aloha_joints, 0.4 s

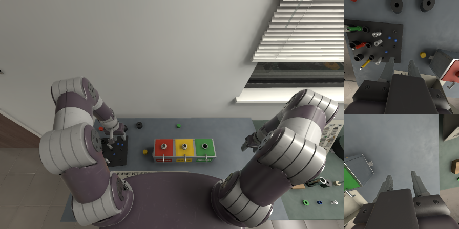R joints 42 34 45 85 3 15 -39, 332 -426 950, 2 1 -100, -11 -99 -1, 52. L joints 19 32 45 86 1 16 -20, 399 302 957, 0 -1 -100, 1 -100 1, 40. Torso joints 873. Base. Head 0 55. Camera 15 -1 1738, 57 0 -82, 0 -100 0
[0.328, 0.566, 0.785, 1.508, 0.026, 0.285, -0.345, 0.42, 0.728, 0.585, 0.792, 1.488, 0.057, 0.268, -0.676, 0.55, 0.873, 0.000, 0.000, 0.000, 0.001, 0.959]

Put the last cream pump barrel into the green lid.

[0.547, 0.723, 0.666, 1.313, -0.004, 0.440, -0.536, 0.42, 0.728, 0.585, 0.792, 1.489, 0.054, 0.267, -0.673, 0.55, 0.873, 0.000, 0.000, 0.000, 0.004, 0.960]
